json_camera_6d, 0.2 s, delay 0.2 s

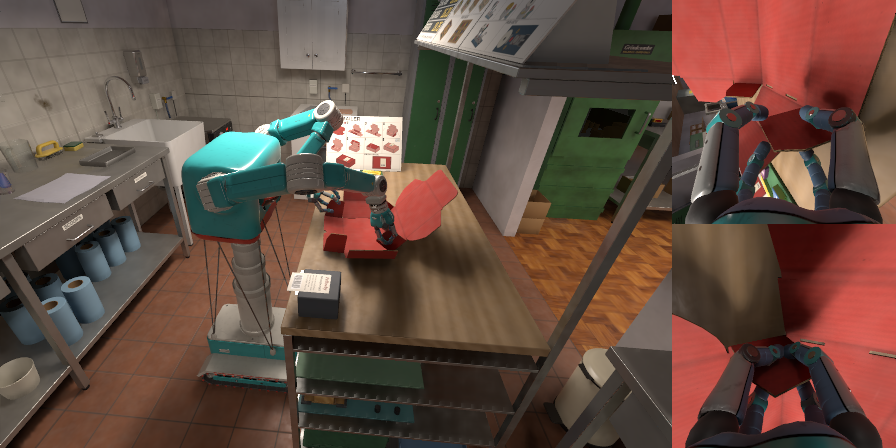R 181 59 1129, 29 84 45, -70 -13 70, 3, tips 0 -8 122, 6 0 123, 0 8 123, -7 0 122. L -7 -82 1328, 82 48 31, -39 86 -32, 50, tips 0 32 123, 31 0 123, 0 -32 123, -32 0 123. Base. Camera 688, 3 -85 -52
{"right": {"position": [0.181, 0.059, 1.129], "rotation": [-0.649, 0.519, -0.556, -0.703, -0.130, 0.699], "gripper": 0.003, "thumb": [0.000, -0.008, 0.122], "index": [0.006, 0.000, 0.123], "middle": [0.000, 0.008, 0.123], "ring": [-0.007, 0.000, 0.122]}, "left": {"position": [-0.007, -0.082, 1.328], "rotation": [0.420, -0.145, -0.896, -0.387, 0.864, -0.322], "gripper": 0.050, "thumb": [0.000, 0.032, 0.123], "index": [0.031, 0.000, 0.123], "middle": [0.000, -0.032, 0.123], "ring": [-0.032, 0.000, 0.123]}, "base": [0.000, 0.000, 0.000]}

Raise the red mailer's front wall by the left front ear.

{"right": {"position": [0.182, 0.061, 1.130], "rotation": [-0.647, 0.519, -0.559, -0.704, -0.126, 0.699], "gripper": 0.000, "thumb": [0.000, 0.014, 0.105], "index": [-0.027, 0.000, 0.092], "middle": [0.000, -0.026, 0.093], "ring": [0.025, 0.000, 0.092]}, "left": {"position": [-0.005, -0.079, 1.331], "rotation": [0.420, -0.145, -0.896, -0.389, 0.863, -0.322], "gripper": 0.048, "thumb": [0.000, 0.029, 0.123], "index": [0.029, 0.000, 0.123], "middle": [0.000, -0.029, 0.123], "ring": [-0.030, 0.000, 0.123]}, "base": [0.000, 0.000, 0.000]}
